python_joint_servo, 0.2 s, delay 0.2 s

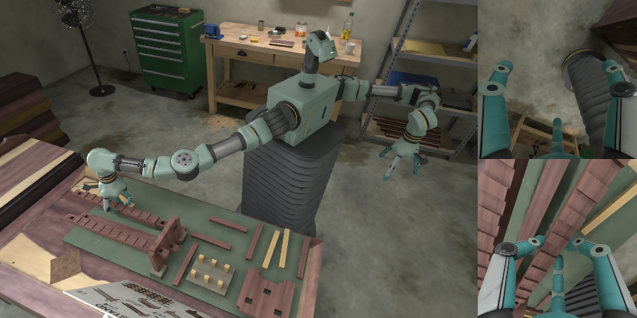R joints 136 104 24 43 -27 -119 146, -236 -773 134, 1 0 -100, -42 91 -1, 29, tips 0 -30 147, 16 11 144, -16 11 144. L joints 95 33 -85 114 -123 118 -49, 436 121 229, 0 0 -100, 0 -100 0, 142, tips 0 82 147, 71 -41 147, -71 -41 147. Torso joints 332. Base. Camera 535 -906 969, -52 53 -67, 70 72 3
right.servo_j([2.381, 1.813, 0.417, 0.746, -0.472, -2.078, 2.554])
right.gripper.move(0.029)
right.move_thumb(0.000, -0.030, 0.147)
right.move_index(0.016, 0.011, 0.144)
right.move_middle(-0.016, 0.011, 0.144)
left.servo_j([1.652, 0.578, -1.478, 1.982, -2.144, 2.053, -0.847])
left.gripper.move(0.142)
left.move_thumb(0.000, 0.082, 0.147)
left.move_index(0.071, -0.041, 0.147)
left.move_middle(-0.071, -0.041, 0.147)
torso.move(0.332)
base.move(0.000, 0.000, 0.000)

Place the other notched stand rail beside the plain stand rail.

right.servo_j([2.550, 1.774, 0.301, 0.840, -0.529, -2.076, 2.504])
right.gripper.move(0.014)
right.move_thumb(0.000, -0.012, 0.140)
right.move_index(0.018, 0.001, 0.142)
right.move_middle(-0.017, 0.000, 0.142)
